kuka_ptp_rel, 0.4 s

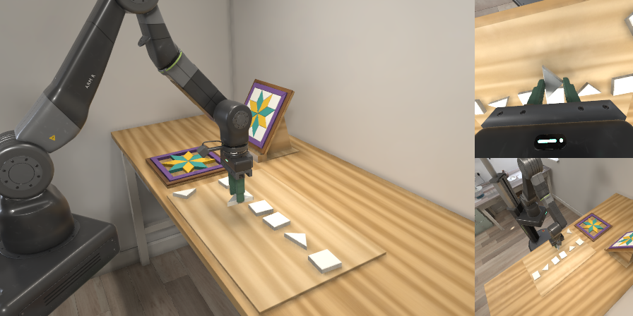R joints 34 48 91 0 41 9, 427 -324 80, 0 0 -100, 68 74 -1, 37. Torso joints 502. Base. Camera -387 -709 584, 83 39 -40, 41 -91 -4

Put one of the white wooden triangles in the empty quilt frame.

PTP_REL {A1 -12.47, A2 0.65, A3 -1.72, A4 -0.06, A5 0.97, A6 10.83}
GRIP(0.3)
